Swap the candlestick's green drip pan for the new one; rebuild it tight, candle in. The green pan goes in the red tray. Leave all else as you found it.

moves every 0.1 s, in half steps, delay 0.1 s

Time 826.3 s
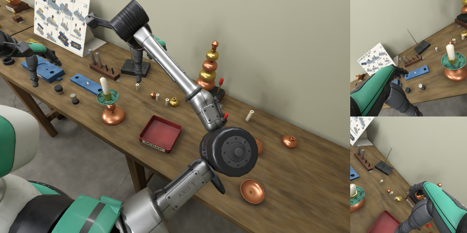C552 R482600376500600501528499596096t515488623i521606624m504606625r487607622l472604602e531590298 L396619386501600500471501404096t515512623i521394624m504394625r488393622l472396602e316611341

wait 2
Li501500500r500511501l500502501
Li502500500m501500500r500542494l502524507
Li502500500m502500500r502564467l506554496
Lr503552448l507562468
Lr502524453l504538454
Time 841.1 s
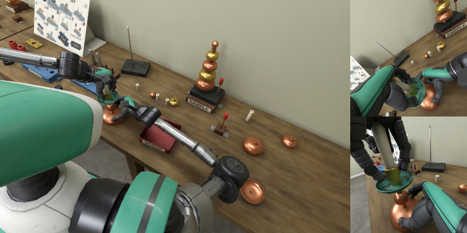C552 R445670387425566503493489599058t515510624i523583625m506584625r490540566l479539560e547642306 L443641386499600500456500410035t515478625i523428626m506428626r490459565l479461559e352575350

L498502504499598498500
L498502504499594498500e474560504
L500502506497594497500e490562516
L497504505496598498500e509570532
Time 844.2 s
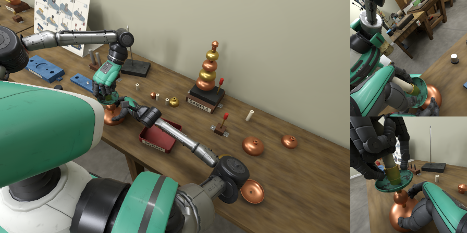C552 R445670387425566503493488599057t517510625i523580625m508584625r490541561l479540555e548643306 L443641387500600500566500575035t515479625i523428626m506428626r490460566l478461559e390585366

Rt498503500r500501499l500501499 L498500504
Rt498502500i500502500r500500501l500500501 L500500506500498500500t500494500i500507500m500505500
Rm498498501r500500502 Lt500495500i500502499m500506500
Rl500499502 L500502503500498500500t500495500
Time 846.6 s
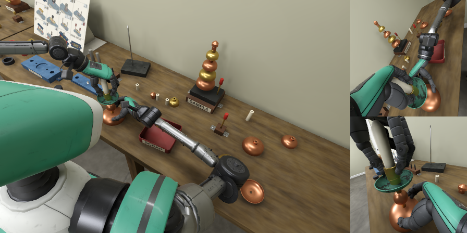C552 R445670387425566503493488599058t518509625i523581625m508583625r490541560l479540554e548642306 L443641387500600499406500465021t514473625i523437625m506437625r490457556l478459551e344580347

L503502500503416503500e513484502
Rr500501499 L503502500503410503500t507481494i499508498e521504522
Rt498505500m498496500r500501499 L503500503501402502500e540498532
Rt498504500i500501500m498497501 L503500503501394502500
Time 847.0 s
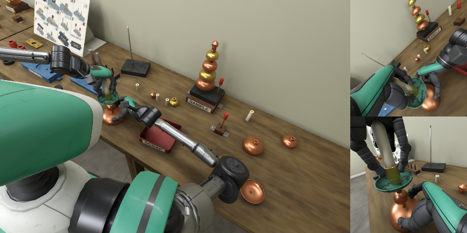C552 R445670387425566503493488599057t517509624i523580625m508583624r490542559l478540554e547642306 L443641387500600499443500418021t512472624i524436626m506436625r490457556l478459551e346576346

Rt498503500i500502500m498498501r500500501l500500501 L503500503503388503500
Rr500499502 L503498503501384504500e614444529
Rt498502500l501500502 L504498505501384504500
Ri500501500r500499502 L504498505501384504500e622468523
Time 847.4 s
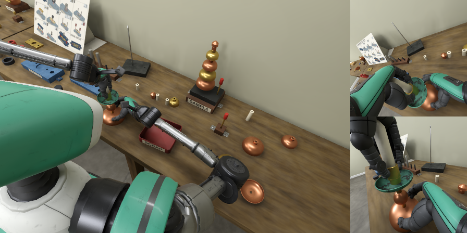C552 R445670387425566503493488599058t517509624i523581625m508583625r490541560l478540554e547643306 L443641387501600499517499402021t514471624i524436626m506435625r490457556l478459551e362569352

Rr500500502l501499502 L503500503501384504500
Rm498499501 L501498504501384504500e604490511
Rt498501500r500500502l500500502 L502498506501384504500e593498508
Rt498502500l500500501 L502498506500384503500t506483495i498511497
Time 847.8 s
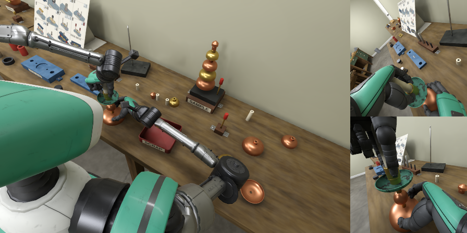C552 R445670387425566503493488599058t517509624i523582625m508584625r490541562l479539556e547643306 L443641387501600500583499444021t515471624i524435626m506435625r490457556l478459551e383565356

L501498504500388503500e557522515
Rm498498500 L501498504500412503500e544512505
L501498504500440503500
Rr500500499 L501498504500470500500
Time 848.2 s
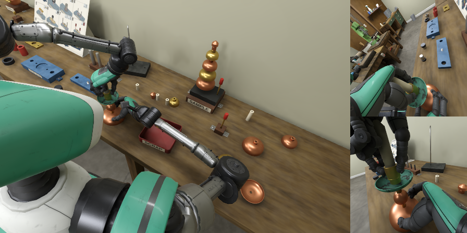C552 R445670387425566503493488599058t518509624i523582625m508584625r490541564l479539557e547643305 L443641387500600500600500509021t517471624i524435626m506435625r490457556l478459551e395568358

Rt498503500i500499500m498497501l500500499 L500498506500488500500
hold
Rr500500499
Rt498502500 Lt502483494
Ri500501500m498498500 Lt501491497i499507498m500504498
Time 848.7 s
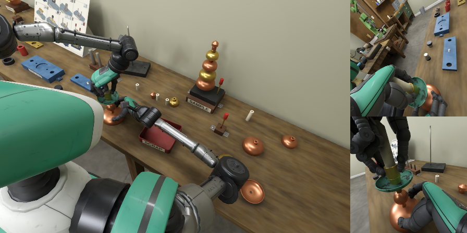C552 R445670387425566503493488599058t518510624i523581625m508584625r490541562l478539556e547643306 L443641387500600500598500519021t517471624i524435626m506435625r490457556l478459551e396568358

Rt498501500 L498498504498504501500t500499500i500501500m500501500
Rr500500501l501500501 L500498503498514501500t500501500i500499500m500499500
L500498503500530500500t501501500i500498500m500498500
Rt498503500 L500500503500556500500t501501500i500498500m500497500e485482489
Ri500499500m498497501r500500499l500500499 L500500503500586500500t500502500i500497500m500497500
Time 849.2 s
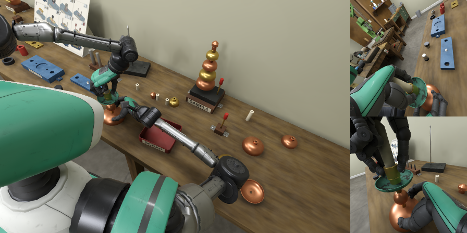C552 R445670387425566503493488599058t518509624i523582625m508584624r490541563l479539557e547643306 L443641387500600500600500509024t517473624i524433626m506434625r490457556l478459551e396568358

Rt498504500 L500500503500606500500t499505500i500494499m500494500r500502502l500501502
Rr500500498l500501498 L498500501500614500500t498505500i500496499m500496500r500502506l500502505e435478482
L498500501499616498500t498503500m500498500r500501505l500501504
Rt498503500 L500500500499616498500r500500503e408494481
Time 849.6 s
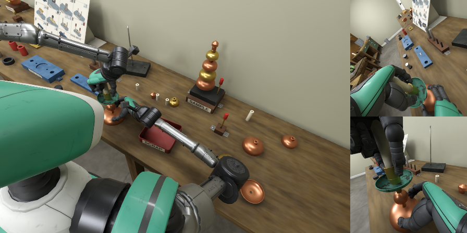C552 R445670387425566503493488599058t518510624i523581625m508584625r490541562l479540556e547643306 L443641387500600500583500445034t517477624i524428626m506428625r490459558l478460553e387564355

R498516501t498502500i500501500m498498500 L500502500499616498500r500500502l501500502
Rr500500501l500500501 L500502500500616500500i500501500r500500502e382542490
Rt497501500 L498502501500616500500
Rt497502500 L497502503499614498500r500500502l500500502
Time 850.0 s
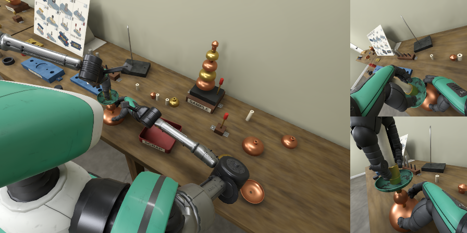C552 R445670387425566503493488599058t518510624i523582625m508584624r490541561l479540555e547643306 L443641387500600500516500401035t515478624i524428625m506428625r490459562l478460557e366566352

Rt497503500i500499500m498497501 L497502503499612498500r500500502
Rt498505500 L498502501499606498500r500500502l500500502e425558477
Rt498506500i500498500m498496501r500500498l501500499 L500502503499598498500r500500502
Rl501500498 L500500506499594498500e465552496
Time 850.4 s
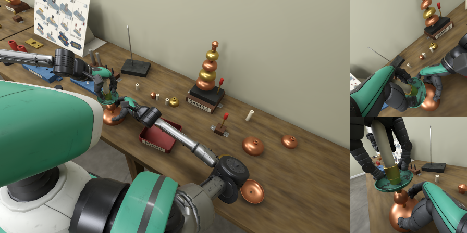C552 R445670387425566503493488599058t518509624i523581625m508584624r490541562l478540556e547643306 L443641386499600500442499419034t515478624i524429625m506428625r490459564l478460559e346579348

Rt498504500m498497500r500501498 L498502507497592497500e479564510
Ri500501500l500500499 L498502507496594498500e494574524
Rt497502500m498498500e497506500 L497504505497600500500e514572535
Ri500502500r500500501l500500501 L498504504497606500500
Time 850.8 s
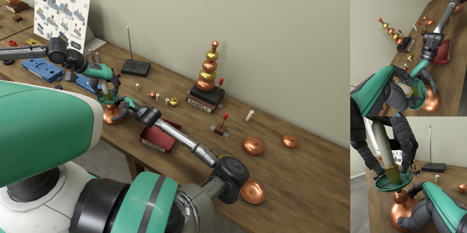C552 R445670387425566503493488599057t518510624i523580625m508584624r490542560l479540554e547643306 L443641387499600501404499471034t515478624i524429625m506428625r490459566l478460559e342591350

Rt497501500r500499502l500500502 L500502503499612498500
Rt497503500 L500502503499616498500
Rt498505500i500499500m498497501 L500500503499618498500
Rt498507500i500498500m498496501r499501499l500500499 L500500503497618500500e598504551
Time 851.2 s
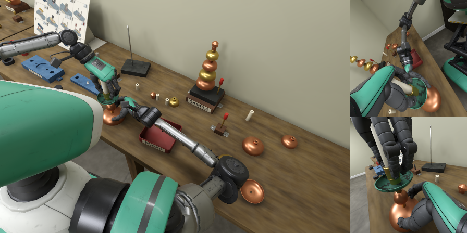C552 R445670387425566503493488599058t518509624i523582625m508584624r490541562l478540556e547643306 L443641387500600501411500545034t515478624i524429625m506428625r490459566l478460559e351599359

Rr499501498l500500498 L500502503498616501500e600490541
Rt498506500r500500497 L500502503500616503500
Rt497505500m498497500r500500498l501500498 L500500503501618502500e600488525
Rt497503500i500501500l501500499 L500500503501618502500e592480516
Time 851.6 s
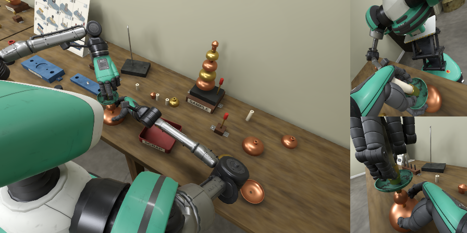C552 R445670387425566503493488599057t518510625i523580626m508584625r490541560l478540554e547643306 L443641387501600500472500596034t515478624i524429625m506428625r490459566l478460559e370599367

Rm498498500r500500501l501500501 L500500503501616502500e585438501
Rt497502500r500500502e496504501 L498500504500606503500e572414486
Rt497503500l500500502 L495498504500578503500e554424483
Rt497505500m498497501 L495498504500548503500
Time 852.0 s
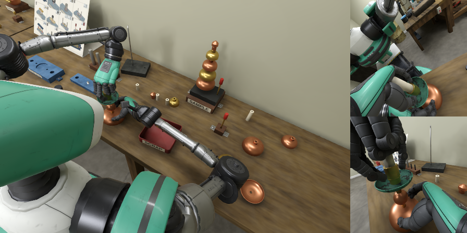C552 R445670387425566503493488599058t518509625i523581625m508583624r490541560l479540555e547643306 L443641387501600500549500587034t515478624i524429625m506428625r490459566l478460559e387589368

Ri500499500 Le515484496
Rr500500499l500500499 L498500504500506500500
hold
hold
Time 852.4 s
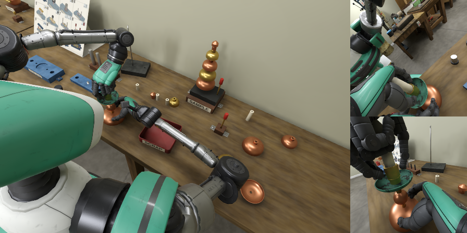C552 R445670387425566503493488599058t518509625i523580626m508583625r490541561l478540555e547643306 L443641387500600500566501575034t515478624i524429625m506428625r490459566l478460559e390584366

Rt497503500i500501500 L500502503t500499500i500502500m500502500
Rm498498500r500500501l501500501 L501502504t500495500i500505500m500505500
Rt497502500 L501502504500498500500i500505500m500505500
Rt497503500 Lt500496500i500505500m500505500
